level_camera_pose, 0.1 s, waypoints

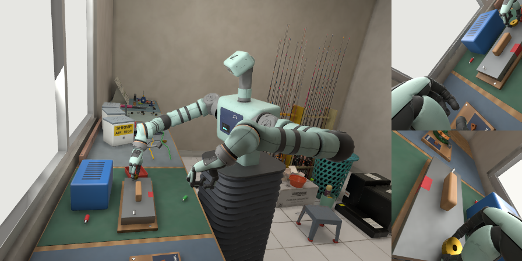R -202 510 919, 1 100 0, -25 0 -97, 13, tips 12 22 104, 12 57 105, 5 38 53. L 57 353 599, 0 100 0, 100 0 4, 5, tips 14 -26 90, 15 -52 92, 5 -37 62. Base. Camera 569, 3 29 96, 99 -12 0
R450627480501600500475500403013t500500500i500500500m500500500 L514588400500600500600500504005t500500500i500500500m500500500 B500500500

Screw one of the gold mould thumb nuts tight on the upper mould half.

R450627481501600500476501403001t500501500i500499500 Lm500500499
